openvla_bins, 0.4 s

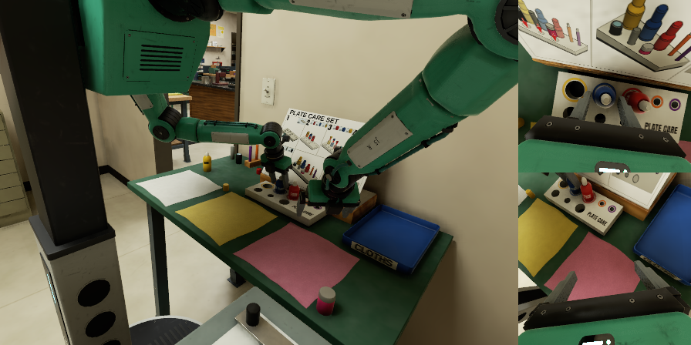R 165 103 732, -5 56 83, 100 3 4, 110. L 78 38 1066, 18 79 59, 72 30 -62, 50. Base. Camera 507, 6 -92 -38

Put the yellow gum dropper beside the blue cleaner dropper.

128 128 128 128 128 128 255 95 92 113 128 129 127 125 128 128 128
